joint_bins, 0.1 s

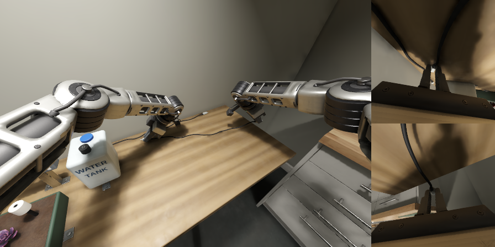R joints 92 23 -118 55 -111 84 -65, 609 -345 60, 14 -63 -76, 98 21 0, 12. L joints 90 1 -126 51 -90 96 -34, 530 179 16, -9 64 -76, -99 -14 0, 12. Torso joints 418. Base. Head 0 40. Camera 124 0 441, 77 0 -64, 0 -100 0

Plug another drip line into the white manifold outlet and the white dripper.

128 128 128 129 128 128 128 0 130 128 129 129 129 130 128 0 128 128 128 128 128 128
